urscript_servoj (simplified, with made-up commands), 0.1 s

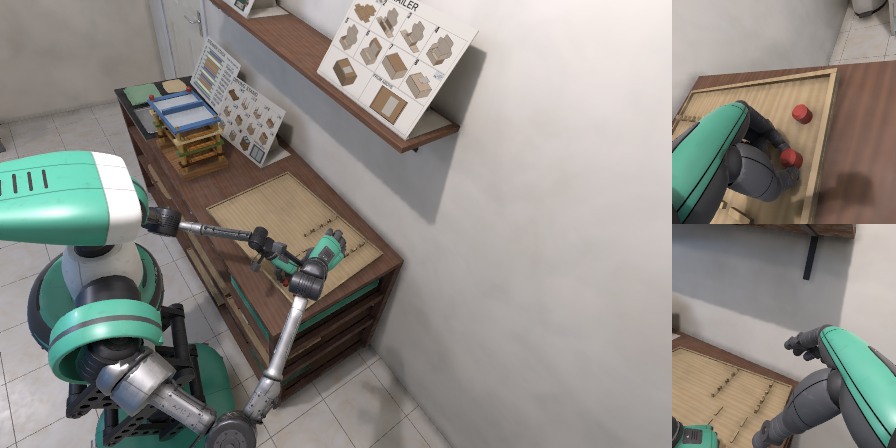R joints 64 51 -45 110 -100 47 -150, 530 -55 393, 10 64 -77, 84 36 41, 96, tips 15 -12 123, 21 106 124, 4 106 125, -13 107 122, -28 104 102. L joints 23 28 -35 99 32 -61 5, 499 100 23, -1 -2 -100, -86 51 0, 6, tips 15 -32 124, 15 -62 125, 6 -44 69, -10 -40 61, -21 -40 55. Torso joints 299. Base. Camera 232 -651 1191, 35 60 -72, 92 -38 12
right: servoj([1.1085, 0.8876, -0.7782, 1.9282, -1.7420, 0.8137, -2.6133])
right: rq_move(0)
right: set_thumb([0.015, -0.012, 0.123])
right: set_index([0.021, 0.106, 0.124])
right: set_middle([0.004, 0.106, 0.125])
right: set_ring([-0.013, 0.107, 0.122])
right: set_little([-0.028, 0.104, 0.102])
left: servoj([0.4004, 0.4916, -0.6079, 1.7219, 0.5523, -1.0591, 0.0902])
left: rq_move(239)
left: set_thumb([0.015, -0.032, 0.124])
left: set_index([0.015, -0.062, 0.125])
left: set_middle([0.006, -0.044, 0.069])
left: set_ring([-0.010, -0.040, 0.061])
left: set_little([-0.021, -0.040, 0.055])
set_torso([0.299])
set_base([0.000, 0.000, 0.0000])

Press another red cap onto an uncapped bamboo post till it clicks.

left: servoj([0.4017, 0.4923, -0.6069, 1.7254, 0.5533, -1.0630, 0.0912])
left: rq_move(255)
left: set_thumb([0.017, -0.040, 0.122])
left: set_index([0.017, -0.052, 0.122])
left: set_middle([0.006, -0.044, 0.066])
left: set_ring([-0.010, -0.040, 0.059])
left: set_little([-0.021, -0.040, 0.053])
